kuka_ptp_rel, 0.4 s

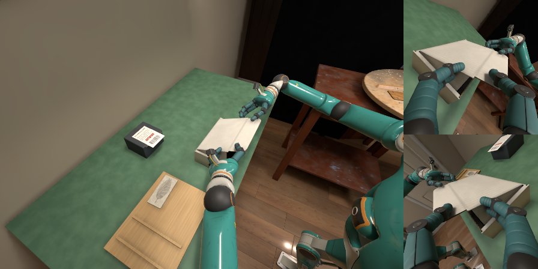R joints 61 61 -14 86 -57 68 -115, 592 -180 137, 19 92 -34, 76 -36 -54, 57, tips 0 -43 146, 12 24 145, -12 38 147. L joints 90 72 -64 111 -70 17 -80, 572 31 140, 38 -86 -34, -67 -51 54, 54, tips 0 43 145, 12 -18 144, -12 -38 146. Torso joints 385. Base. Camera 421 409 641, 38 -57 -73, -81 -58 2

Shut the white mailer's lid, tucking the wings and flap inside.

R: PTP_REL {A1 0.63, A2 0.14, A3 -0.21, A4 -1.03, A5 0.24, A6 1.27, A7 -0.37}
R: GRIP(66.0)
R: SET_index({index_x 0.0, index_y 20.0, index_z 2.5})
R: SET_middle({middle_x 0.0, middle_y 3.3, middle_z 0.0})
L: PTP_REL {A1 -1.38, A2 0.20, A3 1.55, A4 -0.12, A5 1.53, A6 0.82, A7 -2.33}
L: GRIP(66.4)
L: SET_index({index_x 0.0, index_y -25.3, index_z 2.6})
